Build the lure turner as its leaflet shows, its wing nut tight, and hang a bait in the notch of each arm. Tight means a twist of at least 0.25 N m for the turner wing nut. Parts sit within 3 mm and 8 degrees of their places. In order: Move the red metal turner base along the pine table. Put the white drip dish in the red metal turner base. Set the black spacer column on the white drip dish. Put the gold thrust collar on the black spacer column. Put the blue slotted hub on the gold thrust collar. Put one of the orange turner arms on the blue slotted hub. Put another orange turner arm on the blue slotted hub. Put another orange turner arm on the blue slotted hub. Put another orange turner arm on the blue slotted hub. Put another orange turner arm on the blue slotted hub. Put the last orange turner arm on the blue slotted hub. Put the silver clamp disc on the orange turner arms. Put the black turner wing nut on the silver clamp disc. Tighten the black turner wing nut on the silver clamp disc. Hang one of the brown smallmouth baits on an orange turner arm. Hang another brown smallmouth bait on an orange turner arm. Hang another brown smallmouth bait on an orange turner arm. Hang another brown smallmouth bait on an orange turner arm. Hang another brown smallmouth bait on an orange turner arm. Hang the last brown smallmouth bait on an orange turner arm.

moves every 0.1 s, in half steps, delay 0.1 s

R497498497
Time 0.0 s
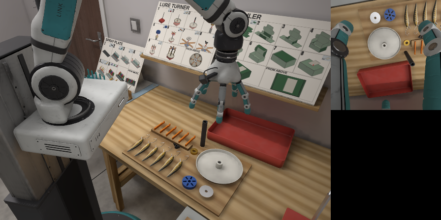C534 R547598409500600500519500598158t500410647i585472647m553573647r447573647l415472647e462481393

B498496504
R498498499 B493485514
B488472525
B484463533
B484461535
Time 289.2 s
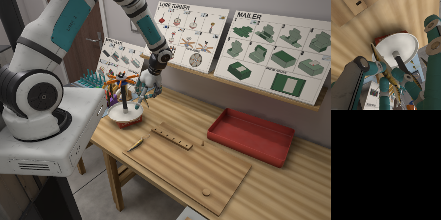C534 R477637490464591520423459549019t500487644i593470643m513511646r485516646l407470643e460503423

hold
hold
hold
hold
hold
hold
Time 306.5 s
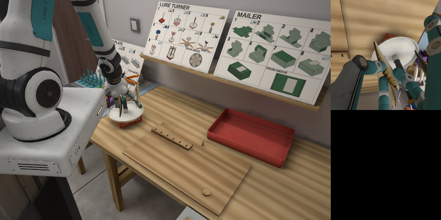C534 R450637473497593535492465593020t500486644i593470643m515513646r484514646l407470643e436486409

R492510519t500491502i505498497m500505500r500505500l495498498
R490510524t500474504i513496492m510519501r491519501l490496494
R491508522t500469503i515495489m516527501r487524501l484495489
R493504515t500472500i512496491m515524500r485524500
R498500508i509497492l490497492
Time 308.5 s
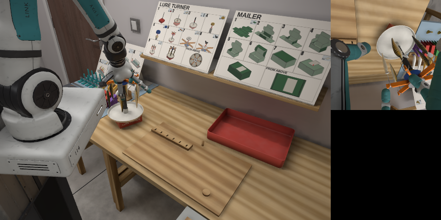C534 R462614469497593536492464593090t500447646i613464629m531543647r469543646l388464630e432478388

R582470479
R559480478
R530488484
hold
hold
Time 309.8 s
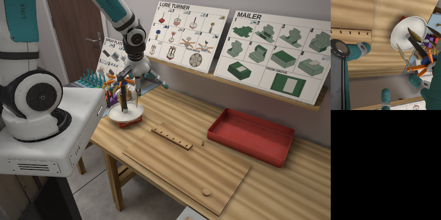C534 R474609467497594535487465593089t500447646i613464629m531542647r469542646l388464630e434478387

R457494577491446481500t500510500m494492500r506492500
R450494593488434477500t500511500m493491500r507491500
R445490602488430477500t500511500m493491500r507490500
R443488604485428481500t500511500m493491500r507491500
R443490602484426483500t500511500m493490500r507491500
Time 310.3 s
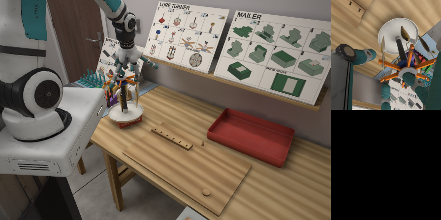C534 R461608492498598522431483570057t500464647i613464629m521530647r478530647l388464630e434483403

R446498601482424484500t500511500m493490500r507491500
R451514598481424488500t500511500m493490500r507490500
R458530590480426492500t500511500m493490500r507490500
R469540566483438495500t500504498i500500501m498496498r502497498
R481540542488454498500t500513493i497501503m492490494r507490494l504501503
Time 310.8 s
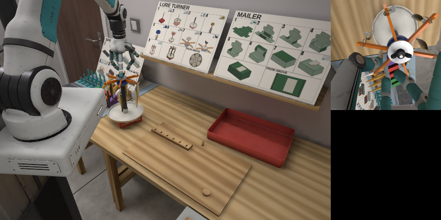C534 R449613517500600502401500512025t500480646i613463629m512516647r488517647l388464630e433498428

R492524519496474501500t500502500i499500500m498498500r501498500l500500499
R499506504500492500500t500503499i499500500m498497499r502497499l500499500
Rt500510495i499500500m494491495r506491495l503501502
Rt500497502i504499496m501501501r499502501l499500499
Rt500496503m501502502r498502502l499500499
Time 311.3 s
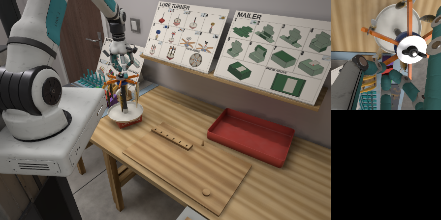C534 R448617519500600500400500500006t500490642i606465635m507509643r492510642l391465632e433502432

Rt500503498i504499497m497497498r503497498l501500501
Rt500497502i505498495m502503502r498503502l498499499
R503498497t500504499i503499497m498497499r502498499l501500501
Rt500508496i498500501m496494496r504495497l506502505
R501498498t500497502i502499498m502503502r499502502l499500499
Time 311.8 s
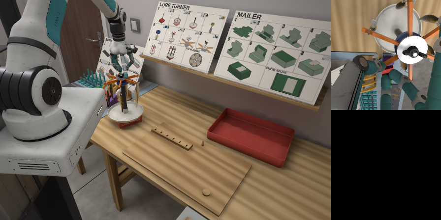C534 R449617519500600500400500501007t500490643i610464631m507509644r492510643l390464632e433502432

Rm504506503r497504503
hold
R500504500
R501516503
R501522503t500499500
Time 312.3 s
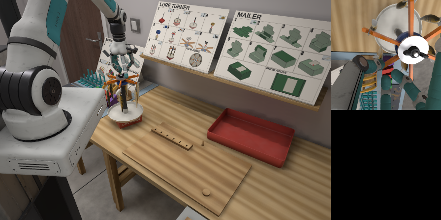C534 R449618520500600500400500501019t500483647i612463629m510514646r490514646l388464630e433503433

R502520501
R501512498
hold
R499500497
R497498497
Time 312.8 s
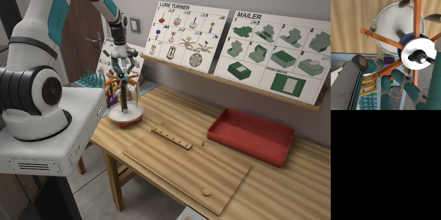C534 R449621520500600500400500501019t500482646i612463629m511514646r490514646l388464629e434504435

hold
R499498497
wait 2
R497498497
R494498498
hold
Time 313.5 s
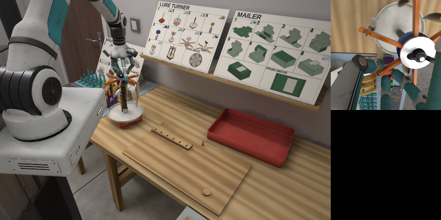C534 R448622520500600500400500501019t500482646i612463629m511514646r490514646l388464629e433504435

hold
hold
R499498497
R497498497
R497498497
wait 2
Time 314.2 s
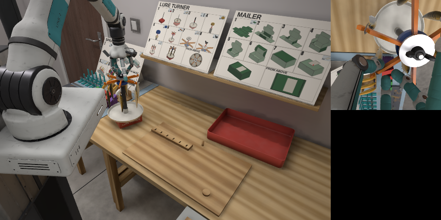C534 R447621520500600500400500501019t500482646i612463629m511514646r490514646l388464629e433504435

R497498497
hold
R496498499
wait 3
R499498497
R497498497t500501500
hold
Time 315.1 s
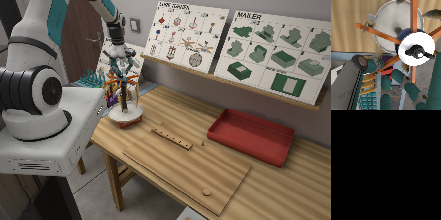C534 R446621520500600500400500501020t500482647i612463629m511514646r490514646l388464629e432504435

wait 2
R499500497t500502499
hold
R497498497
Rt500502499
R494498498
Rt500503499
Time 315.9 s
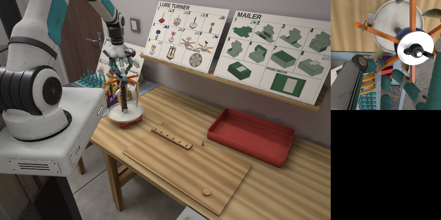C534 R446621520500600500400500501020t500481647i612463629m511514646r490514646l388464629e432504435

hold
Rt500504498
Rt500505498
hold
Rt500505498
R497500497
R495500496
Rt500506497
hold
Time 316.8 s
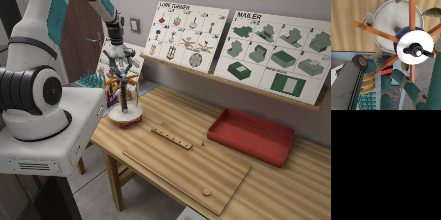C534 R445622520500600500400500501020t500481647i612463629m511514646r490514646l388464629e432504435

hold
hold
R505492497t500501498m502503500r498503500
R511484499
R511466499500498500500t500500498
R513456498499494502500t500497500
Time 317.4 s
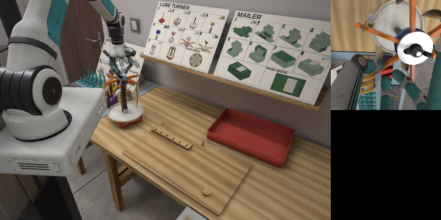C534 R447620520500600500400500501022t500483645i612463629m512516646r488516646l388464629e433503433

R536464499498486506500t500496501
R563484500495474509500t500497502
R588498500494460513500
R601506498495454517500
R595520496495454517500
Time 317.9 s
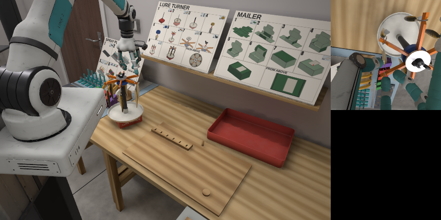C534 R462614520492600496403492477026t500479646i612463629m513517646r488517646l388464629e443507435

R572532497497458516500
R538542499498468512500
R511544499500478508500
R496530499501488504500
hold
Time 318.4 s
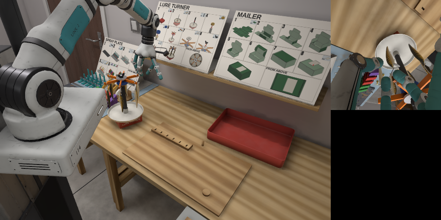C534 R474624520482598489416479449026t500479647i612463629m513517646r488517646l388464629e451518441

hold
hold
hold
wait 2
R497496497
hold
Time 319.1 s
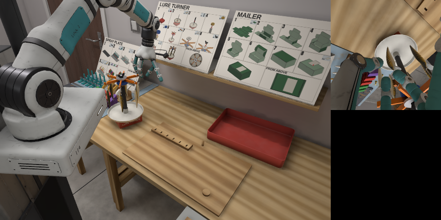C534 R474624520482598490416480449026t500479647i612463629m513517646r488517646l388464629e451518441

hold
hold
R506476500t500496500m502503500r498503500
R518452497t500493500m504506500r496506500
R536440478t500490500m506508500r494508500
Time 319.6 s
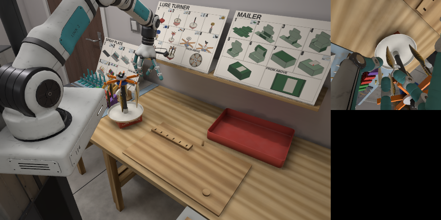C534 R476619521483598490416480449032t500475647i612463629m514519646r486519646l388464629e451517440

R550442453t500489500m507509500r493509500
R564434434t500489500m507510500r493510500
R570430429t500489500m507510500r493510500
R561438437t500489500m507510500r493510500
R544454451t500489500m507509500r493510500
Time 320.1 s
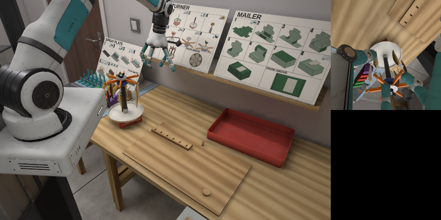C534 R492603505482598490416480449067t500458647i612463629m524533646r476533646l388464629e455505428

R523476474t500489500m507509500r493510500
R507490492498500499500
Rm503504500
hold
hold
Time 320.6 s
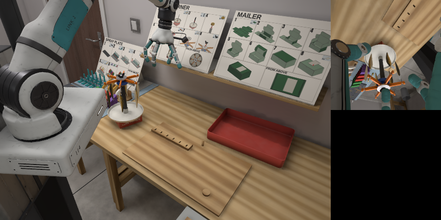C534 R495600502482598489416479449089t500447647i612463629m531542646r469543646l388464629e456504426

hold
R497498497
hold
R497498497
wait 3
R491510510t500504500m498497500r502497500
R480524523t500507500m496495500r504495500
R475534532t500510500m494492500r506492500
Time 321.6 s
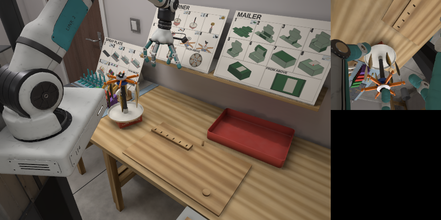C534 R494601504482598489416479449086t500449647i612463629m530541646r470542646l388464629e456506428

R474536536t500511500m493491500r506491500
R474536536t500511500m493491500r507491500
R474534536t500511500m493491500r507491500
R474534536t500511500m493491500r507491500
R472534535t500511500m493490500r506491500
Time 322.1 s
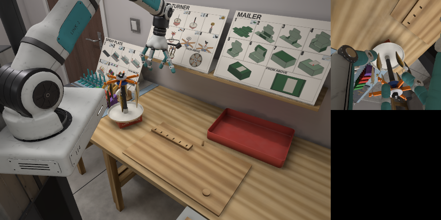C534 R488611514482598489416479449054t500466647i612463629m521529647r479529646l388464629e455514436

R472536535t500511500m493490500r506490500
R472538531t500505500m497496500r505492500
R470540522t500504500m497496500r503496500
R471536514t500502499m499498499r501499499
R474520504t500508496i497501503m495494497r503496497l503501502
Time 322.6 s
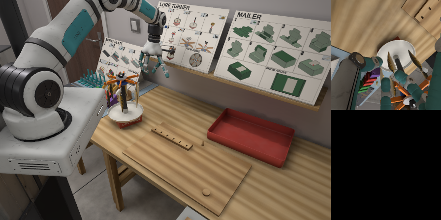C534 R480622523482598489416479449029t500478647i612463629m514519647r486518647l388464629e453522443

R477506493t500501500i501500500m499499500r501499500l499500500
R481498488t500504498i498501502m497496498r503496498l501500501
R481498486t500508497i497501503m496494497r505494497l504501503
R481498486t500497501i501500498m501501501r500501501l499500499
R483498486t500494503l498499498
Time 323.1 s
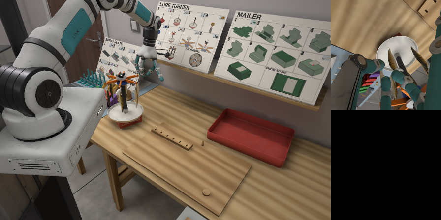C534 R475624521482598489416479449014t500487643i609464633m509513644r491513644l391465632e451519441

R488498492r497504503
Ri502499498
R499498497
hold
Ri504499496
hold
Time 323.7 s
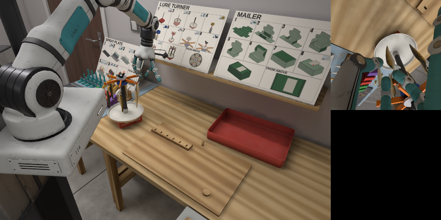C534 R473624520482598489416479449026t500479647i609465633m512517646r488517647l388463629e450518441

hold
R495498494
R492498493
R490498493
R490498493
R492498493
R494498494
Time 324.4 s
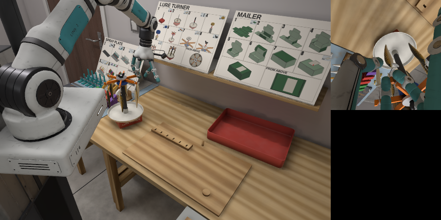C534 R471624519482598489416479449026t500479647i609465633m512517646r488517647l388463629e449516440

hold
hold
hold
hold
hold
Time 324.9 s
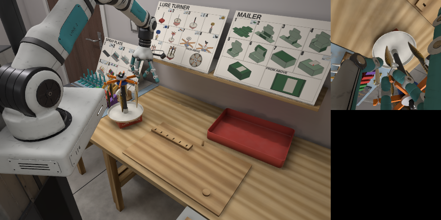C534 R471624519482598489416479449026t500479647i609465633m512517646r488517647l388463629e449516440

R501498498
hold
hold
hold
R499498496500506500500
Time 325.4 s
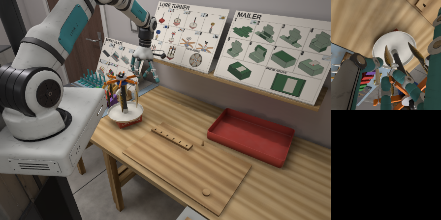C534 R471624519482598489416479449026t500479647i609465633m512517646r488517647l388463629e449516440

R499498496500510500500
hold
R499498497500502500500
R501498498
R504496501
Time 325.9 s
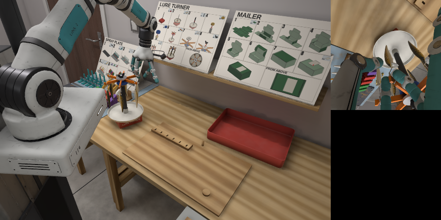C534 R471624518482598490414479453026t500479647i609465633m512517646r488517647l388463629e449516440

R518492510500502500500
R527486513499508497500
R520474502497528495500
R500462485494550492500
R478452470493570487500
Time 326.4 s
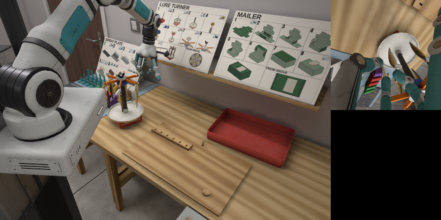C534 R475619519483598491406481472026t500479647i609465633m512517646r488517647l388463629e450515439

R460448460492582485500
R449452455492588485500
R441460455494590486500
R436470457496588486500
R429478457497586489500
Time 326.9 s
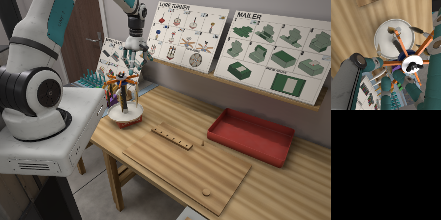C534 R462608509491600496414494550026t500479647i609465633m512517646r488517647l388463629e440497425

R428486457497584491500
R427494459499582491500
R427502459500582492500
R429508459502582492500
R431514460502582494500
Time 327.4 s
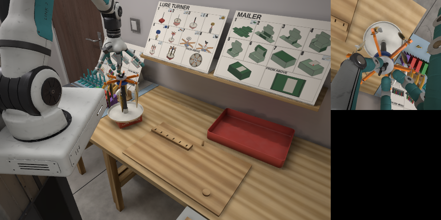C534 R442608498499600500474499596026t500479647i609465633m512517646r488517647l388463629e429488414

R437520462502582494500
R444524464503582497500
R451526468505582497500
R458530472508582496500
R467532479509578497500
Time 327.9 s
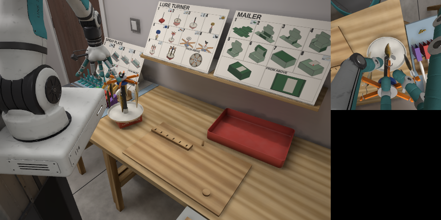C534 R428615490505600503548495588026t500479647i609465633m512517646r488517647l388463629e423485411

R475534486509576497500
R483536495510568495500
R491536503510556495500
R494524505508536496500
hold
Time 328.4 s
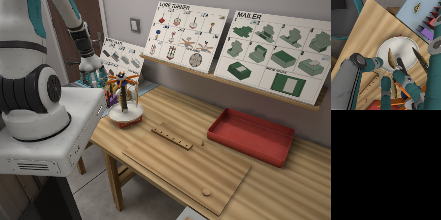C534 R423624490512599507586486549026t500479647i609465633m512517646r488517647l388463629e420488415

R501498498502502501500
hold
hold
R506498500
R511498504
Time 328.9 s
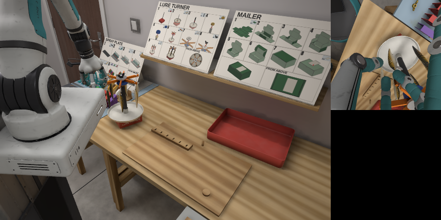C534 R424624490512599507587486548026t500479647i609465633m512517646r488517647l388463629e420488415

R513498504
R513498506
R511498505
R508500502
hold
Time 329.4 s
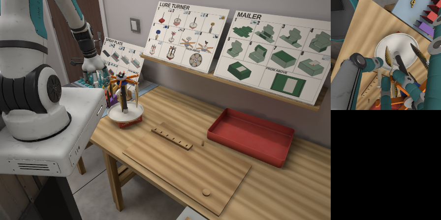C534 R426624492512599507587486548026t500479647i609465633m512517646r488517647l388463629e421488416

hold
hold
hold
hold
hold
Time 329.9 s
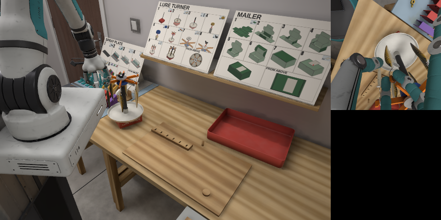C534 R426624492512599507587486548026t500479647i609465633m512517646r488517647l388463629e421488416

hold
hold
R503498497500496500500
R503498497500490500500
hold
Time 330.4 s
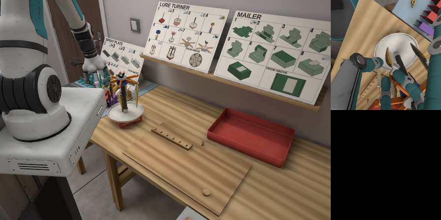C534 R427624491512599507585486551026t500479647i609465633m512517646r488517647l388463629e421488416

hold
R499498497
R497498495
R490498491
R483498486
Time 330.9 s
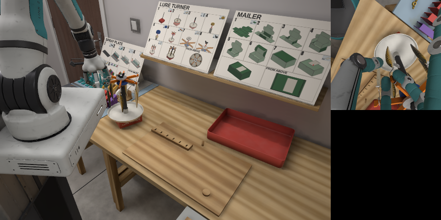C534 R426624491512599508584486552026t500479647i609465633m512517646r488517647l388463629e421488415

R478498483
R478498483
R485498487
hold
R501500498
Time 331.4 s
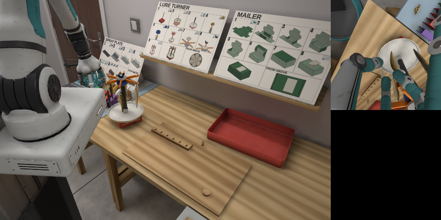C534 R421624488512599508584486552026t500479647i609465633m512517646r488517647l388463629e419487413

hold
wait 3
R503498497
hold
hold
hold
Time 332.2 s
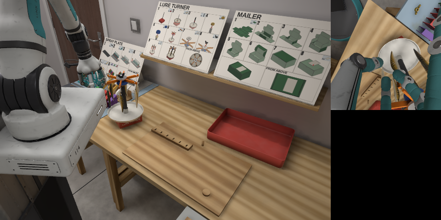C534 R421624488512599508584486552026t500479647i609465633m512517646r488517647l388463629e419487414

R509498505
R516498509
R520500510
R518500510
R515498507
